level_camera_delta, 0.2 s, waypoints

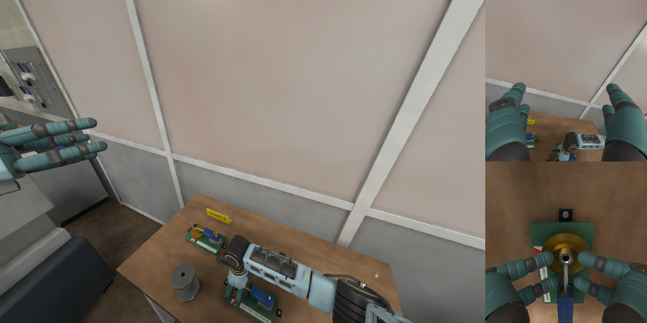R -4 702 284, 5 100 -2, 43 0 90, 27, tips 19 -22 108, 19 21 109, -19 18 108, -19 -18 109. L -279 117 269, 62 7 78, 73 -41 -55, 112, tips 19 66 131, 19 -66 131, -19 -66 131, -19 66 131. Base. Camera 736, 0 50 86, 100 0 0

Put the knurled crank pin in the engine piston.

R500480500500500501499t500500501i500500500m500504501r500496500 L501500500500500500500 B500500500
